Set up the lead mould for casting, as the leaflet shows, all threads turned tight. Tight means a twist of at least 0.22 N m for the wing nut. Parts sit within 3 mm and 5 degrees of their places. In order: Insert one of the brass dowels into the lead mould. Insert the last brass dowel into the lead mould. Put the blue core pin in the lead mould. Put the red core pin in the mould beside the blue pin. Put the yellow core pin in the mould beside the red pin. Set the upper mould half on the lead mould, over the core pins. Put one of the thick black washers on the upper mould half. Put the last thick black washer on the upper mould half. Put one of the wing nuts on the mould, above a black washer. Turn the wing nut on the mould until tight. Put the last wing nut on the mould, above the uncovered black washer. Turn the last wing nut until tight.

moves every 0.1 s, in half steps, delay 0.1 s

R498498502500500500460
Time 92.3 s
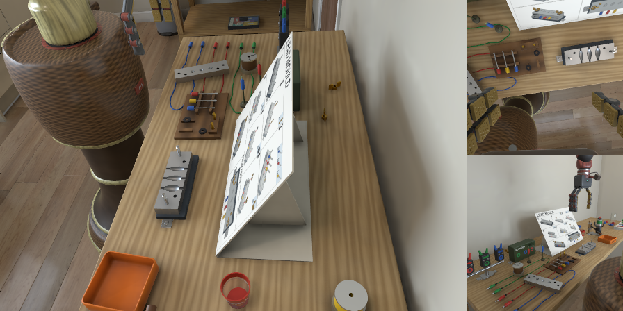C545 R448595432500600499480500402132e381473494

R506514503500496500460
R516540504500490500460
R529572508502480500500
R541598510500472500460
R547612511500466500460
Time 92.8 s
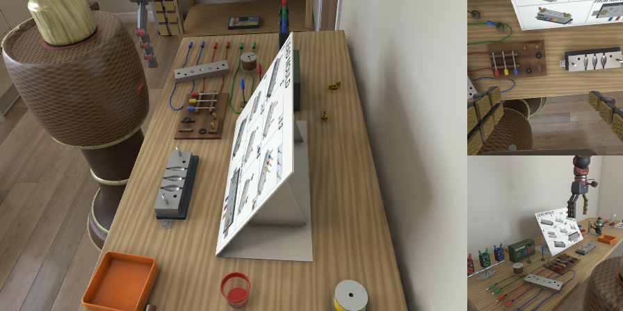C545 R454608433500600500492500400118e389477488

R547616511500464498460
R547614511500464498460
R545616513498464498460
R545608511498466498460
R539600510500470498460
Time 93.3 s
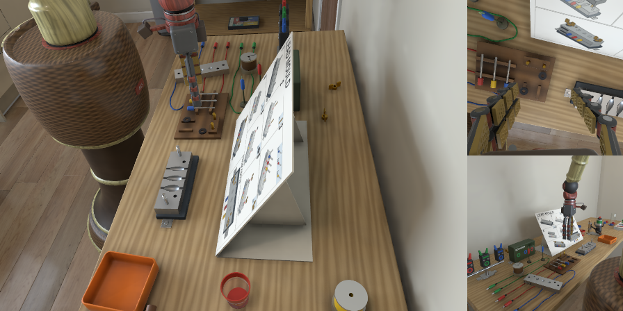C545 R466638436499600500523500403072e410491476

R531578509501476496460
R521554507499482496461
R512526504498490498500
R504508503498496498500
hold
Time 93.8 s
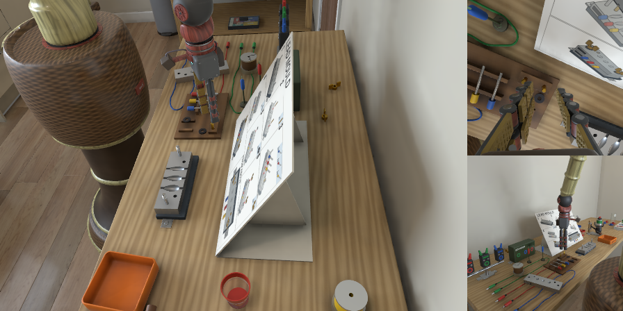C545 R472651437499600500536500407031e418498473

hold
hold
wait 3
R497494504
hold
hold
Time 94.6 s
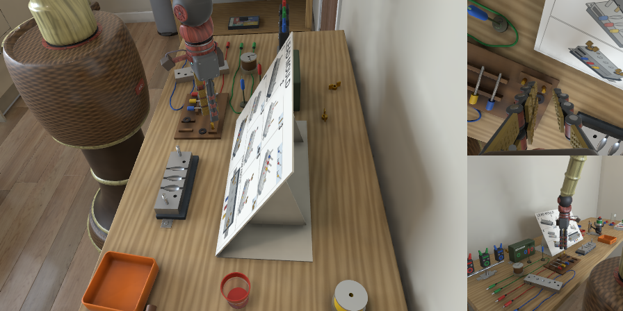C545 R472651437500600500536500407024e418498473

hold
R499518504
R499540504
R499546506
R500534502500502500476
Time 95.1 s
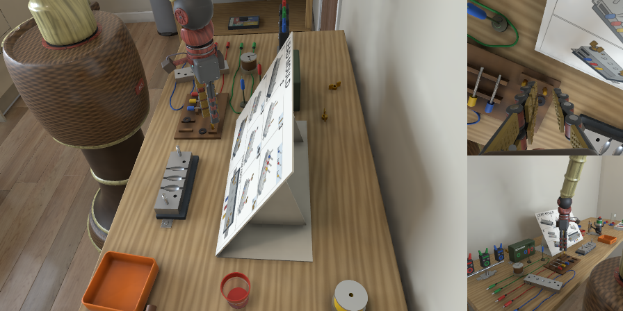C545 R472656437500600500536500407024e421502471

R498518502
R496506501
hold
hold
hold
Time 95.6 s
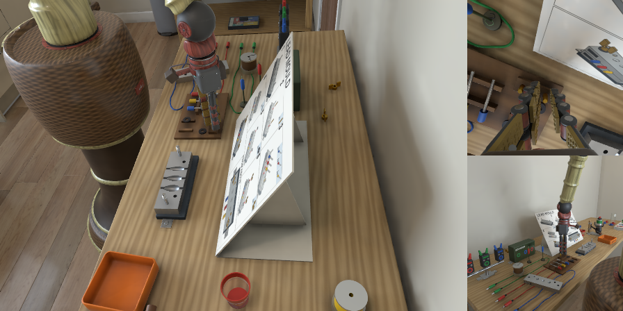C545 R472660437500600500535500406011e422504470

R500498502
hold
hold
hold
R498482502
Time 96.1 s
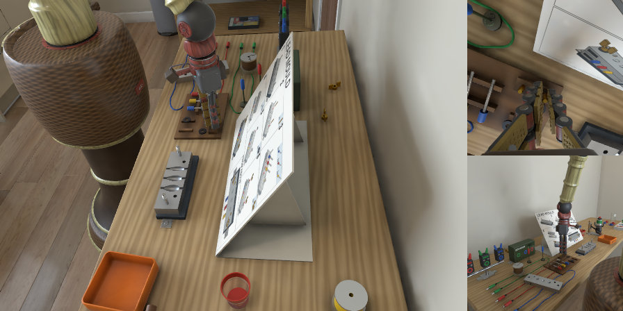C545 R472660437500600500535500406006e423504470

R496462499
R490434484
R482420469500504500500
R478432458500532500500
R476460454500564502500
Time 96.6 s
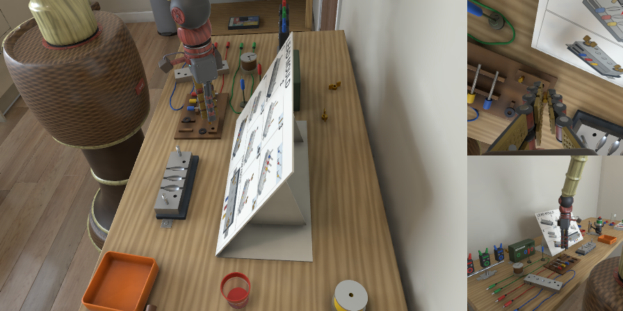C545 R470649434500600500535500406006e416498472

R477482452500584502500
R475490448500592502500
R472492443498594500500
R467494439498596500500
R468498443498596500500
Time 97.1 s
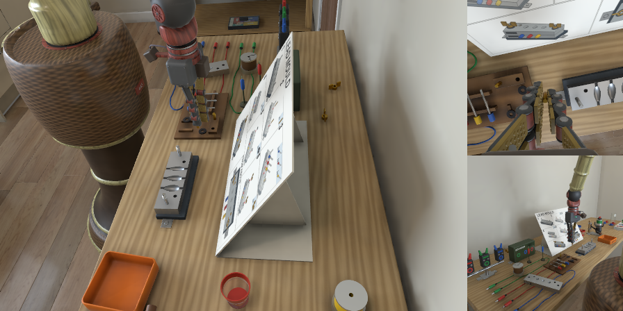C545 R463644419500600500459500409006e410496466

R471502449500592502500
R475508452500580502500
R475512452498562500500
R478520460498536500500
R483524475
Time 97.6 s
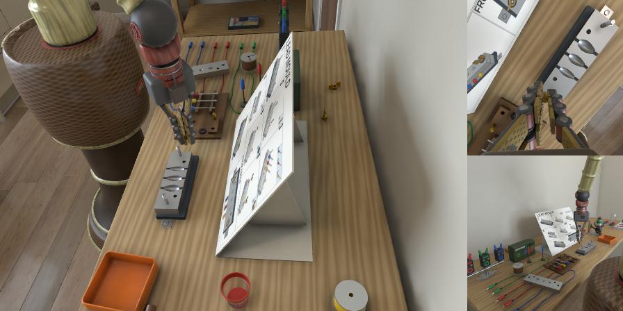C545 R456646406500600500411500455006e409500458

R492516489
R496506499
R500496502
hold
hold
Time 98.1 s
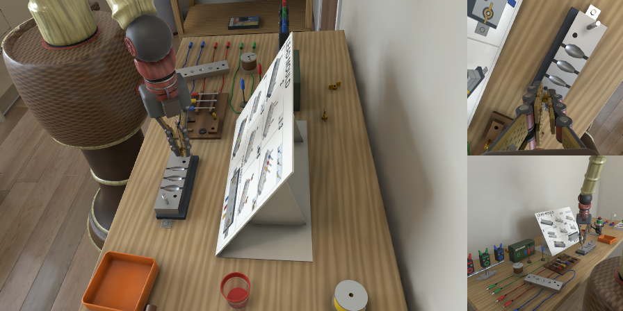C545 R455650403500600500410500457006e409502456

R498498502
R500502500
R500506500
R500506500
R500506500
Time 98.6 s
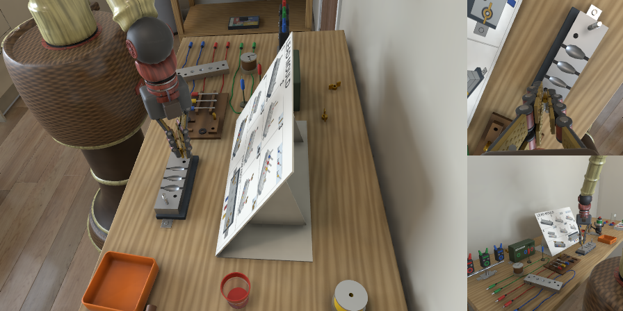C545 R455651403500600500410500457006e410503455

R500506500
R498506502
R498506502
R498506502
R500508502
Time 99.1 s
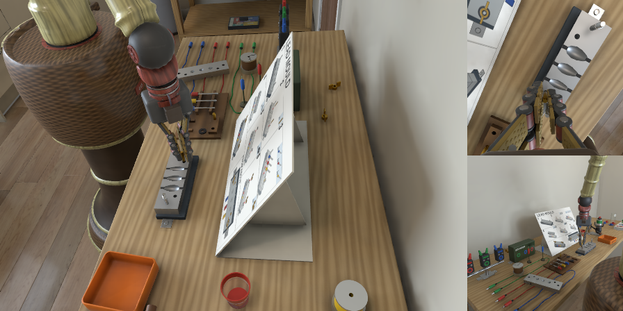C545 R455653402500600500410500457006e411504454

R497508504
R497508504
R500496502
hold
hold
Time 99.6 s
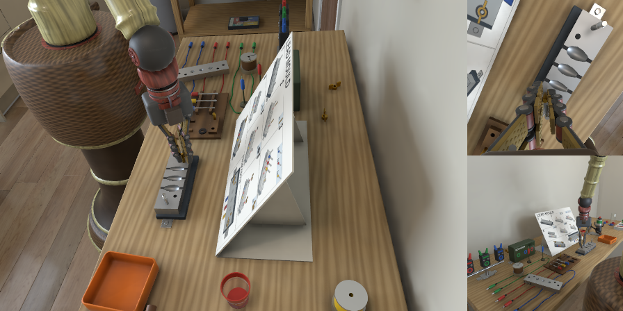C545 R455654402500600500410500457006e411505453

hold
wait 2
R497504504
R495510503
R497504504
R500498502500500500510
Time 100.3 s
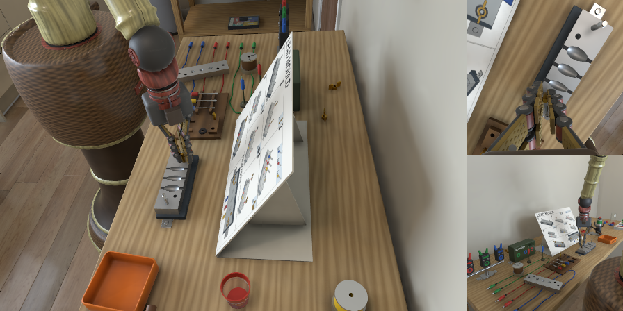C545 R455655402500600500410500457006e411505453

R500492502
hold
hold
hold
hold
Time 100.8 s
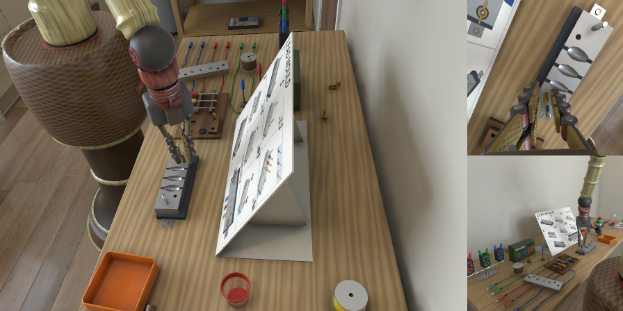C545 R456654402500600500410500457016e411505454

R498494502
R498482502
R499468504500500500484
R499472504
hold
hold
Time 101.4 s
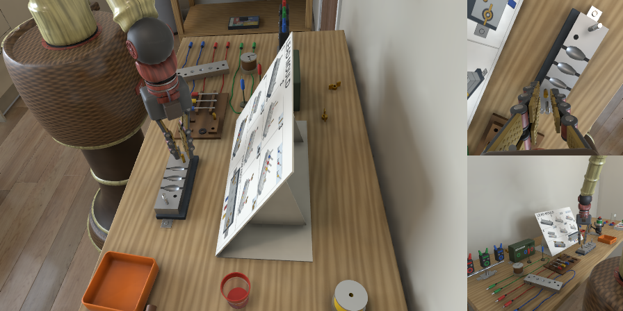C545 R456650402500600500410500457016e410503455

hold
hold
R498496502
R498502502
R497510504
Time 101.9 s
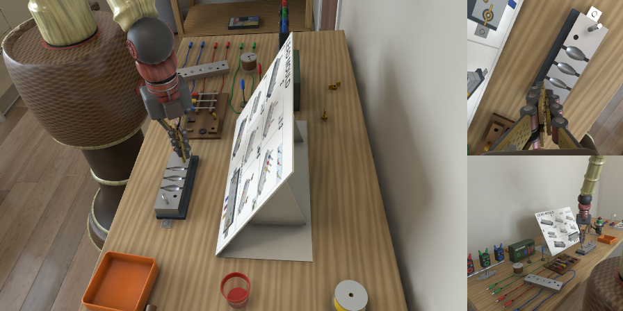C545 R456650402500600500410500457000e410503455

R497512504
R497510504
R495510503
R495514505
R495518505
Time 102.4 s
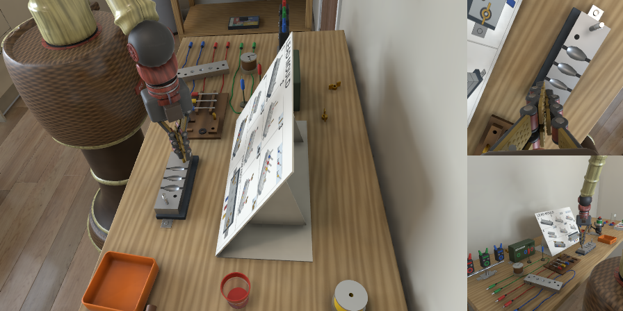C545 R456652402500600500410500457000e410504454

R495520505
R495522505
R493526507
R493526509
R491530509
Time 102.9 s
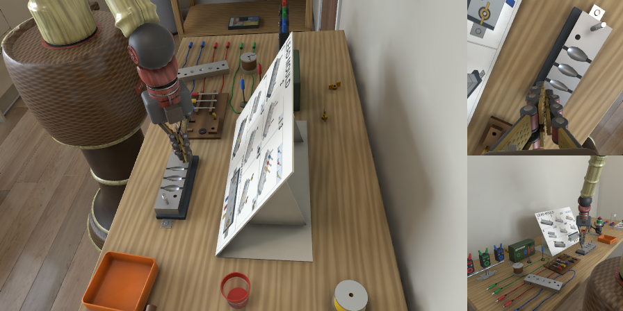C545 R456654402500600500410500457000e411505454

R491530509
R491530509
hold
hold
hold
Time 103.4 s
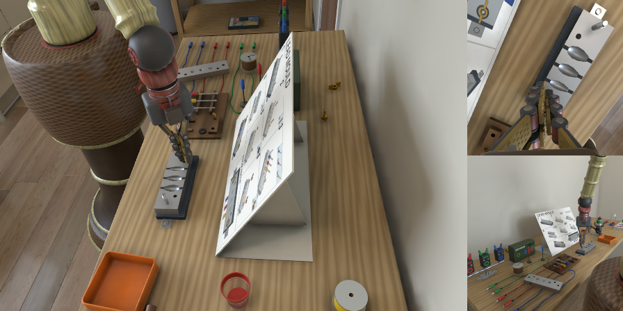C545 R456654402501600500410500457000e411506453

R493516507
R495504505
R497490504
R499474506500500500518
R505448523500496500500
R513434546500488500500
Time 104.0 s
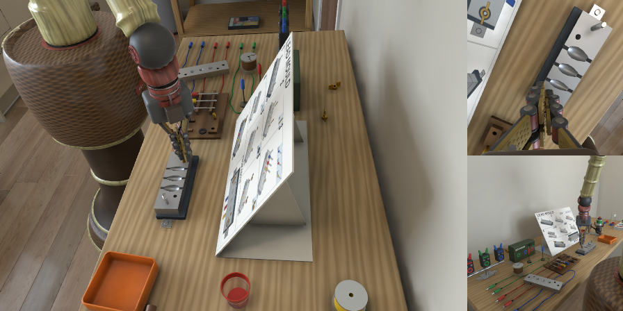C545 R456652403500600500410500457000e411504454

R524448568500462500500
R530474583500434500500
R536494598500418500500
R541498607500416500500
R537502606502414500500
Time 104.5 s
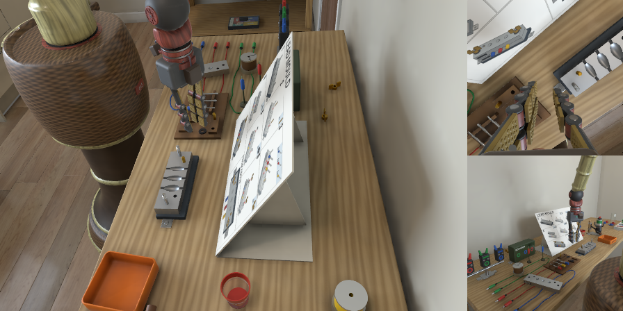C545 R465644425500600499445499417024e411495470

R533504594502416498500
R528512583502434498500
R525520574502458498500
R518528555502480500500
R510530532
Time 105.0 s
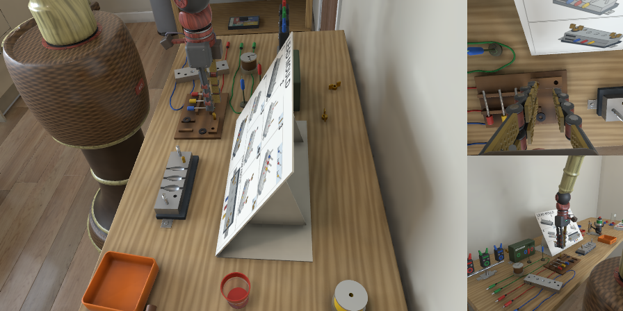C545 R472648445500600499491499400024e417496478

R502518512
hold
R498496500
hold
hold
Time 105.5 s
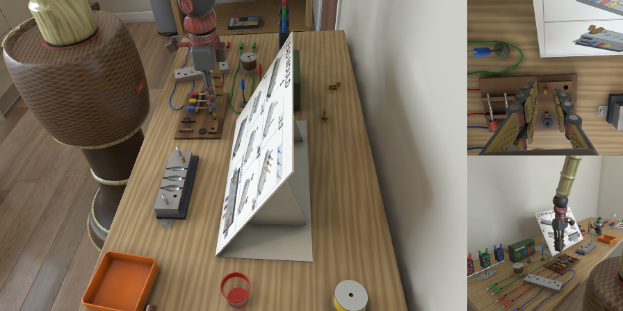C545 R473651447500600500491500400024e419497478

R498518500
R496536501
R496544501
R500532500500500498476
R498518502
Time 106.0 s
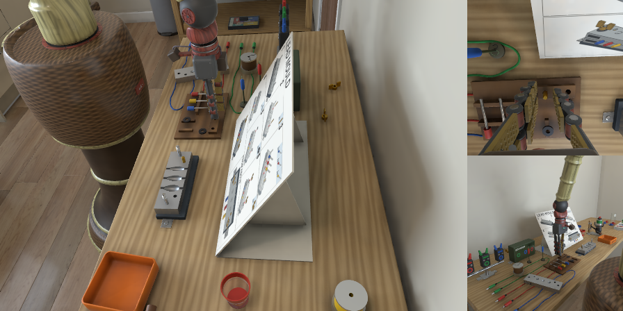C545 R473658447500600500491500400024e422501476

R496506501
R498498502498500500500
hold
hold
hold
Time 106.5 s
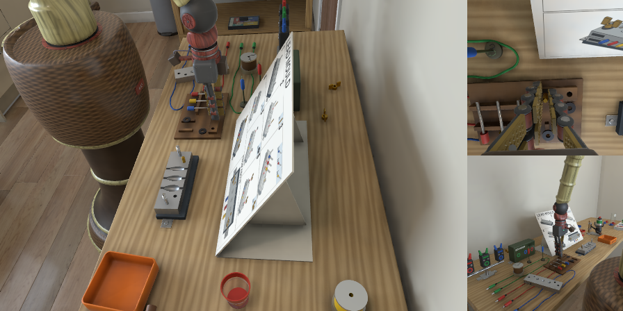C545 R472660447500600500491500400007e423503475

hold
hold
hold
R498482502
R496462497
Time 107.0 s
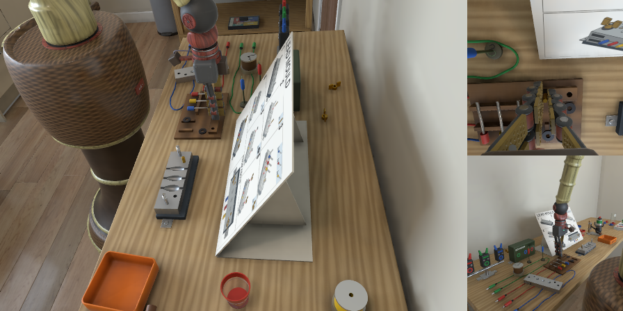C545 R473660447500600500491500400006e423503475

R494432483
R487414462
R478424426
R471452395
R466480376
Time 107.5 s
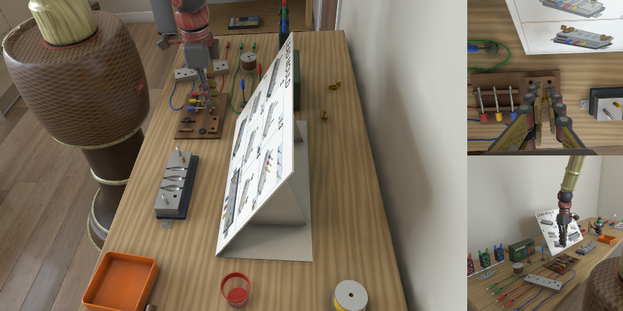C545 R469643433501600500491500400006e413495473

R467492368
R465498369
R462500371
R462502373498500500500
R464508375
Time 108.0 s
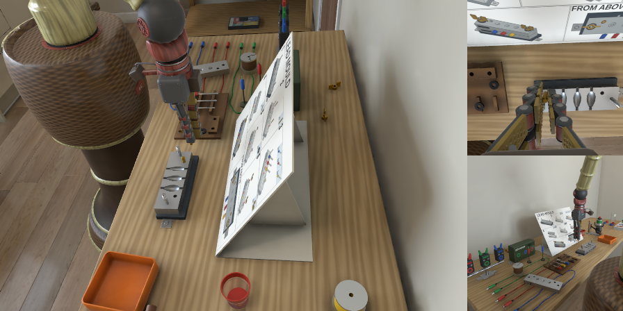C545 R460643400500600501491501400006e410501456

R467518382
R471526397
R478532430
R487530462
R496518487
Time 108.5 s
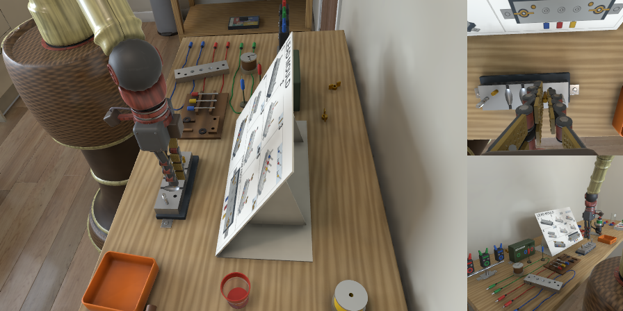C545 R454650378500600501491501400006e409511443

hold
hold
hold
R498498502
hold
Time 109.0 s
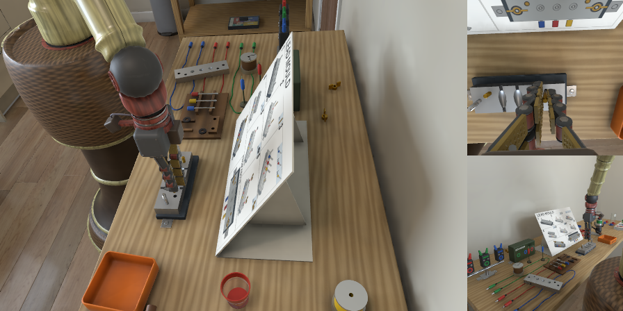C545 R454651377500600500491500400006e409512442

R498498502
R498500502
R498504502
R498506500
R498508500
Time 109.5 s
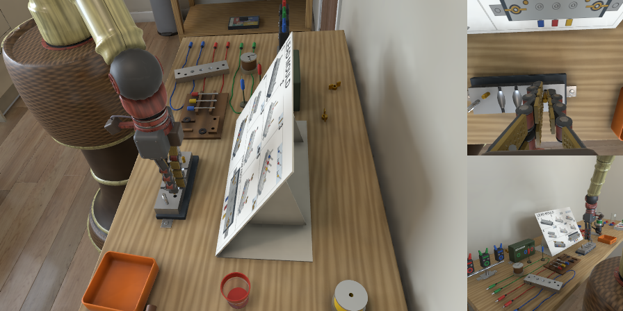C545 R454652377500600500491500400006e409513442

R498508502
R497508504
R498506502
R498508502
R498496502
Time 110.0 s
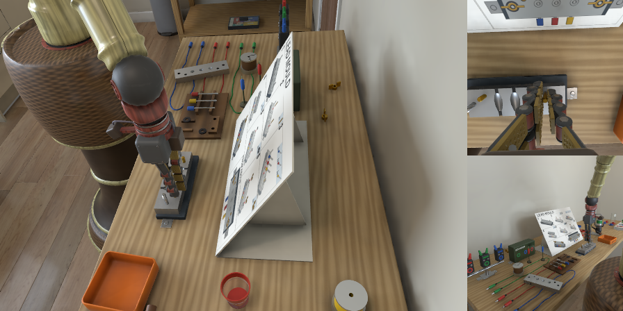C545 R454654377500600500491500400006e410514441

hold
hold
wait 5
R498498502
R498502502
R498504502
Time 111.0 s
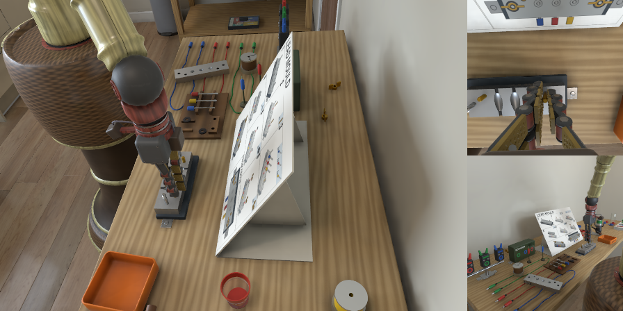C545 R454654377500600500491500400006e410514441

R498508502
R498496502
hold
hold
hold
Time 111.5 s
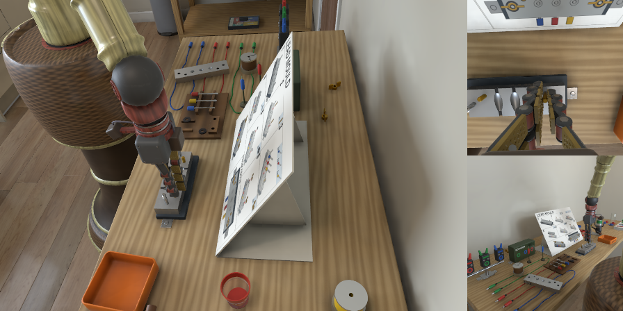C545 R454654377500600500491500400006e410514441

hold
hold
R498494502
R497490504
hold
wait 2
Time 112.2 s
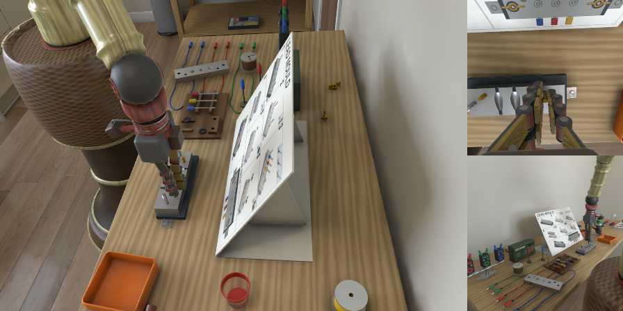C545 R454653377500600500491500400006e409513441

hold
hold
R500498502
R500502502
R498504502
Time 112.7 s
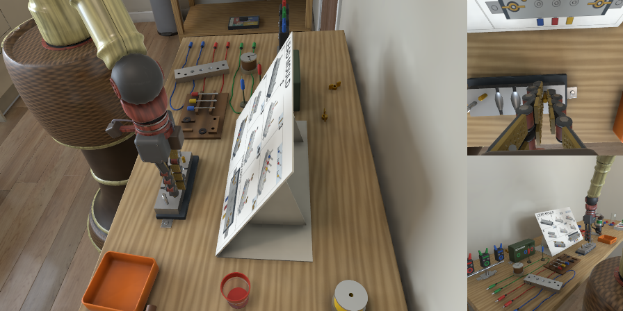C545 R454654377500600500491500400006e409513441

R497506504
R497506504
R497510504
R500496502
hold
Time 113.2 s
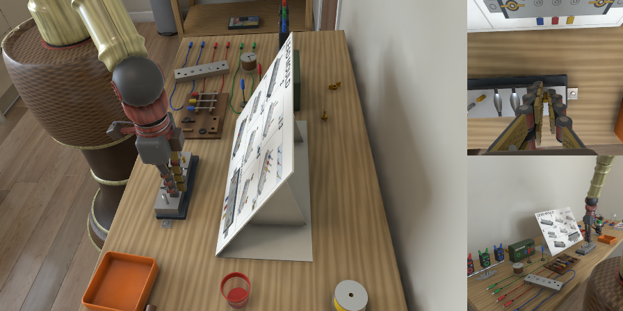C545 R454655377500600500491500400006e410514441

hold
hold
hold
hold
R497500504
R495506505
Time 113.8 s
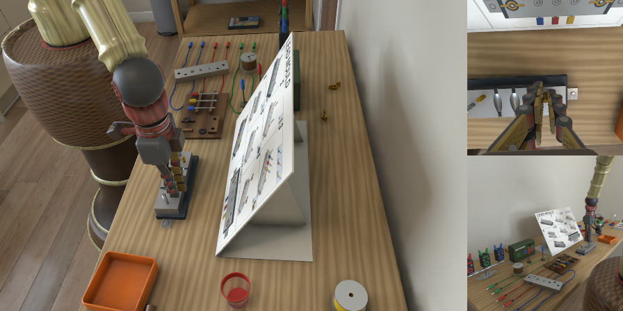C545 R454655377500600500491500400006e410514441

R497502504
R498494502500500500510
hold
hold
hold
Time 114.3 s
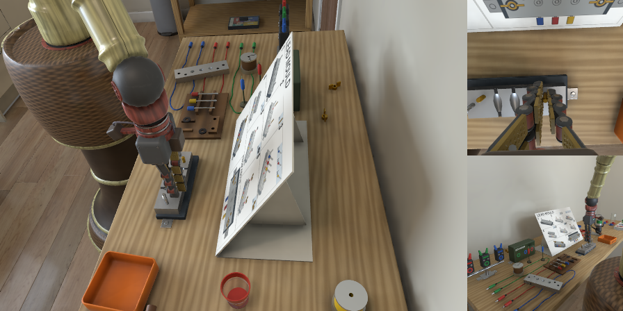C545 R454655377500600500491500400007e410514441

hold
hold
R500494502
R500480502
R500466502
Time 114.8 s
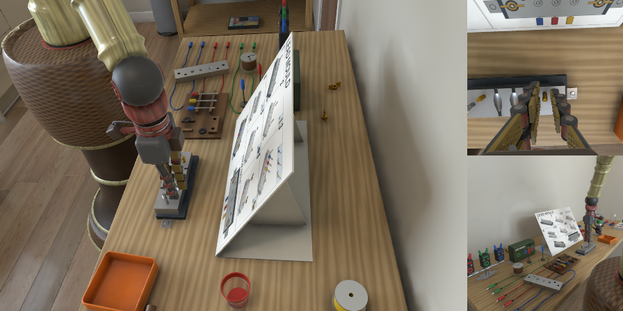C545 R454654377500600500491500400016e410514441

R499470504
hold
R500496502
R500496500500500500484
hold
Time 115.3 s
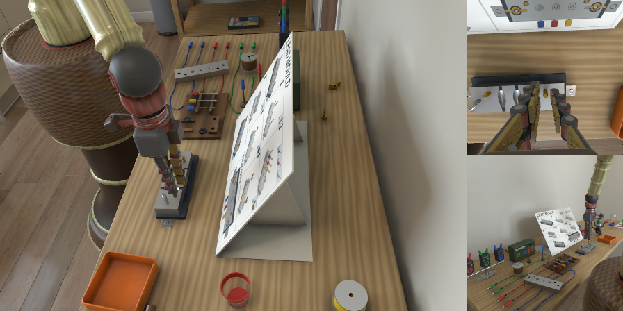C545 R454650377500600500491500400016e409512442

hold
hold
hold
hold
R498498502
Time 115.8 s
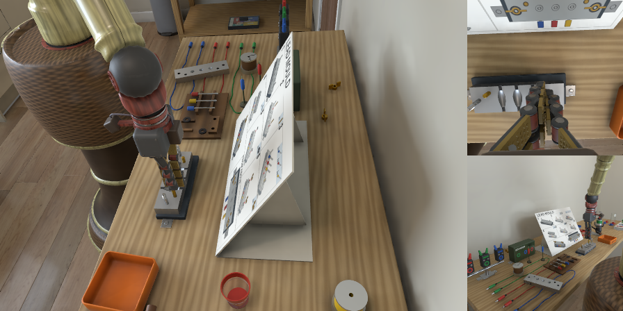C545 R454650377500600500491500400000e409512442

R498504502
R497510504
R497512504
R497508504
R497510506
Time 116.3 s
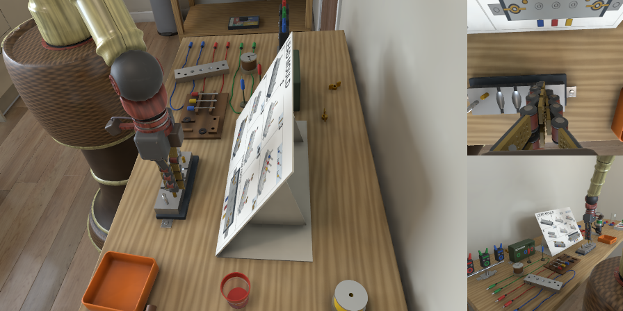C545 R454652377500600500491500400000e409513442

R495514505
R495518505
R495520505
R495524507
R495524507
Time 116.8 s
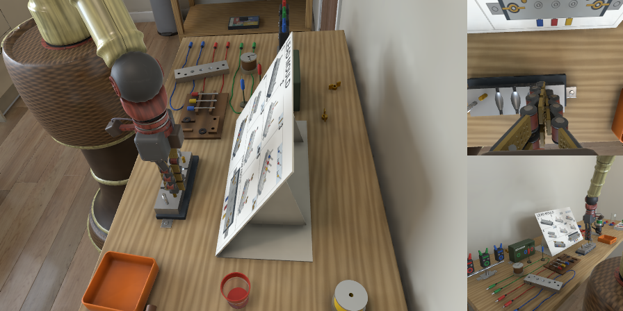C545 R454653377500600499491499400000e410513441

R495526509
R494528511
R492530511
R492530513
hold
